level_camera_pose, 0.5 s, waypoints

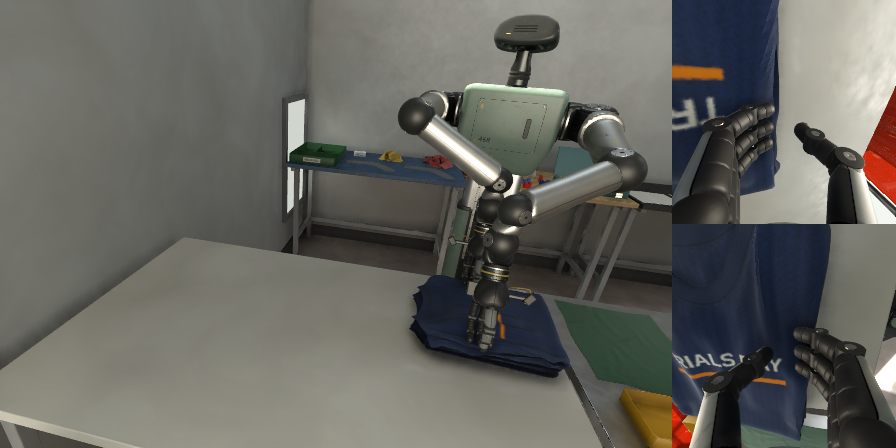R 445 570 905, -6 98 -19, 25 20 95, 24, tips 0 -22 145, 23 20 147, 0 19 147, -23 20 147. L 376 567 655, -11 93 -36, -25 -37 -89, 24, tips 0 21 145, 23 -20 147, 0 -20 147, -23 -20 146. Base. Camera 645, 3 41 91, 100 -6 0
R611642476494598481525520595024t500500500i500500500m500500500r500500500 L594642414489593464475463411024t500500500i500500500m500500500r500500500 B500500500

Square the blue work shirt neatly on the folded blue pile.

R611645477494598481525520595024i500501501m500501500r500501500 L594644414489593463476462411025i500499499m500499499r500499500
